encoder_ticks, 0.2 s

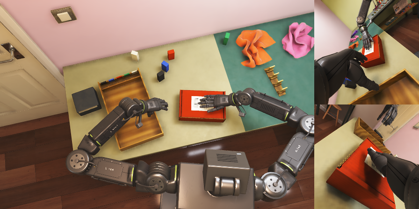R joints 82 42 -104 100 117 -37 -52, 463 -43 45, -1 15 -99, -1 99 15, 27, tips 47 87 62, 22 121 81, 4 130 84, -15 122 81, -34 103 72. L joints 125 90 -126 129 -69 51 149, 383 244 169, 3 -10 -99, -45 89 -10, 74, tips 13 4 104, 18 -82 106, 4 -83 105, -10 -83 103, -23 -83 89. Torso joints 640. Base. Camera 9 157 1448, 30 7 -95, 9 -100 -5
2980,2521,869,3187,3376,1631,1455,27,47,87,62,22,121,81,4,130,84,-15,122,81,-34,103,72,3468,3067,615,3519,1266,2626,3739,74,13,4,104,18,-82,106,4,-83,105,-10,-83,103,-23,-83,89,640,0,0,2048

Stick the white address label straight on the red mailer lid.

3038,2546,887,3226,3382,1584,1503,25,47,87,62,22,122,79,4,128,87,-15,121,82,-34,104,72,3484,3095,641,3543,1201,2709,3819,74,13,4,104,18,-82,106,4,-83,105,-10,-82,102,-23,-84,88,640,0,0,2048
